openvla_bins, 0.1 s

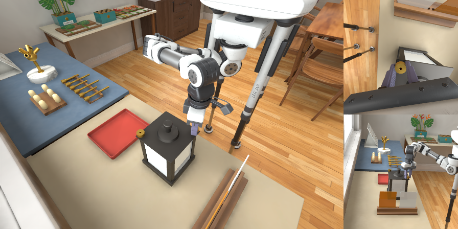R 83 48 591, 1 70 71, -29 69 -67, 26. Base. Camera 662, -1 -70 -71

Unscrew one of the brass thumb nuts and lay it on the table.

128 128 128 128 98 99 0 128 128 128
